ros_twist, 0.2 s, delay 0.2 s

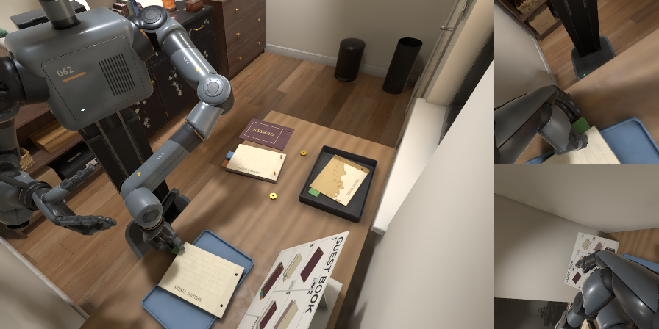R 429 -171 364, 41 89 21, 87 -32 -38, 96, tips 17 -13 122, 29 106 123, 6 107 125, -18 107 121. L 447 -80 28, 52 19 -83, 77 32 56, 36, tips 16 -21 123, 26 -73 124, 6 -73 125, -13 -40 67. Camera 912 -154 812, -52 43 -73, 68 73 -5

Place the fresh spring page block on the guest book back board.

right_twist: {linear: {x: 0.000, y: 0.000, z: 0.000}, angular: {x: 0.00, y: 0.00, z: 0.00}}
right_gripper: {position: 0.096}
right_thumb: {thumb_x: 0.000, thumb_y: 0.000, thumb_z: 0.000}
right_index: {index_x: 0.000, index_y: 0.000, index_z: 0.000}
right_middle: {middle_x: 0.000, middle_y: 0.000, middle_z: 0.000}
right_ring: {ring_x: 0.000, ring_y: 0.000, ring_z: 0.000}
left_twist: {linear: {x: 0.026, y: 0.014, z: 0.010}, angular: {x: 0.00, y: 0.00, z: 0.00}}
left_gripper: {position: 0.036}
left_thumb: {thumb_x: 0.000, thumb_y: 0.000, thumb_z: 0.000}
left_index: {index_x: 0.000, index_y: 0.000, index_z: 0.000}
left_middle: {middle_x: 0.000, middle_y: 0.000, middle_z: 0.000}
left_ring: {ring_x: 0.000, ring_y: 0.000, ring_z: 0.000}
